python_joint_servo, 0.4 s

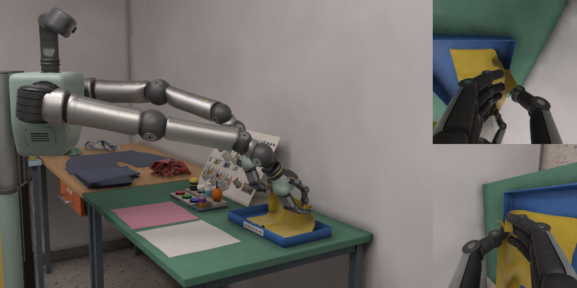R joints 83 0 -135 11 -25 24 -71, 909 -188 93, 64 12 -76, -65 -44 -62, 0, tips 0 -2 141, 23 11 147, 0 14 149, -23 11 146. L joints 95 -9 -127 37 -45 10 -2, 814 -21 118, 52 -10 -85, 77 50 40, 0, tips 0 10 145, 23 -11 146, 0 -7 142, -23 -11 146. Torso joints 717. Base. Camera 546 -1745 566, 5 98 -17, 100 -5 0
right.servo_j([1.447, 0.009, -2.359, 0.198, -0.431, 0.420, -1.247])
right.gripper.move(0.000)
right.move_thumb(0.000, -0.002, 0.141)
right.move_index(0.023, 0.011, 0.147)
right.move_middle(0.000, 0.014, 0.149)
right.move_ring(-0.023, 0.011, 0.146)
left.servo_j([1.664, -0.157, -2.209, 0.648, -0.785, 0.176, -0.030])
left.gripper.move(0.000)
left.move_thumb(0.000, 0.010, 0.145)
left.move_index(0.023, -0.011, 0.146)
left.move_middle(0.000, -0.007, 0.142)
left.move_ring(-0.023, -0.011, 0.146)
torso.move(0.717)
base.move(0.000, 0.000, 0.000)

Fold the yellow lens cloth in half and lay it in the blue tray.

right.servo_j([1.446, 0.008, -2.364, 0.197, -0.430, 0.420, -1.243])
right.move_thumb(0.000, 0.002, 0.139)
right.move_middle(0.000, 0.002, 0.145)
right.move_ring(-0.023, 0.010, 0.147)
left.servo_j([1.661, -0.158, -2.211, 0.641, -0.784, 0.178, -0.033])
left.move_thumb(0.000, 0.004, 0.142)
left.move_index(0.023, -0.012, 0.146)
left.move_middle(0.000, 0.004, 0.136)
